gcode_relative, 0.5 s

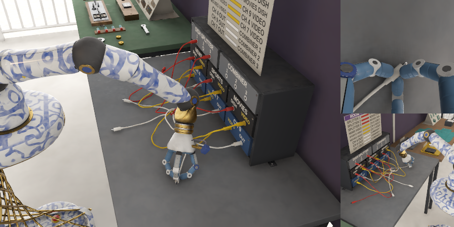R 543 -292 826, -28 -47 -84, -96 7 28, 11, tips 0 -14 132, 11 6 131, -12 7 132. Base. Camera 315 -970 1628, 23 76 -60, 96 -30 -1

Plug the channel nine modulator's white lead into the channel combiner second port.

G91 G1 X3.2 Y3.4 Z38.7 A-2.5 B0.3 C4.1 S0.0
M100 (thumb) 0.0 2.7 -1.8
M100 (index) -1.0 -1.7 0.2
M100 (middle) 2.9 -2.2 -2.8
